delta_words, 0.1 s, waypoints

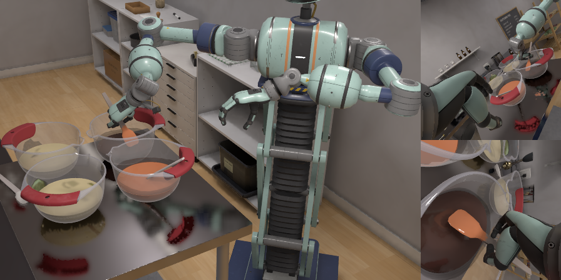R -317 864 1724, -15 74 65, -86 23 -46, 8, tips 18 31 106, 18 62 108, 6 45 63, -10 43 56. L 83 718 1450, -34 94 -3, 94 34 7, 59, tips 15 -10 124, 21 -84 126, 4 -84 125, -13 -84 122. Camera 988, 1 47 88, 100 -1 0

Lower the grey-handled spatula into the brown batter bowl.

R left 1 down 27 near 2 tipaway 3 ccw 2 tipleft 4 close 8t499502498i501494497m500499500r500499501 L right 0 close 1t500500500i500500500m500500500r500500500
